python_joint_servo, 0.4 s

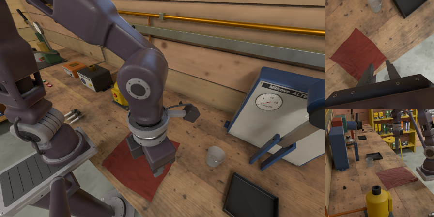R joints 50 16 -7 110 2 54 -39, 259 -297 198, 0 1 -100, -33 -94 -1, 39. Camera 172 -406 531, 55 48 -69, 66 -75 0
arm.servo_j([0.877, 0.285, -0.114, 1.918, 0.041, 0.947, -0.672])
arm.gripper.move(0.039)

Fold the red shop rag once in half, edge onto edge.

arm.servo_j([0.932, 0.489, -0.151, 2.030, 0.118, 0.634, -0.635])
arm.gripper.move(0.023)
